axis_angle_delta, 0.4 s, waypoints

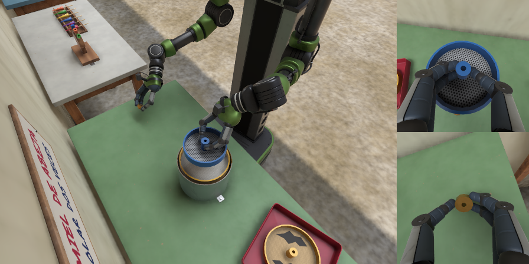R 502 -231 69, 73 -2 -69, -21 -96 -19, 24, tips 0 -21 146, 12 20 147, -12 20 146. L 556 186 244, 73 -9 -68, -15 -99 -3, 17, tips 0 19 145, 12 -15 146, -12 -16 147. Base. Camera 872 429 840, -45 -39 -81, -66 75 0

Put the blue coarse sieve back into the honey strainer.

right position: 0.0 0.0 0.0; gripper: 0.9; thumb: 0.0 0.9 -0.3; index: 0.0 -0.8 -0.2; middle: 0.0 -0.7 -0.2
left position: 0.0 0.0 -4.4; gripper: 0.2; thumb: 0.0 -0.9 -0.3; index: 0.0 0.7 -0.3; middle: 0.0 1.1 -0.4
base: 0.0 0.0 0.0
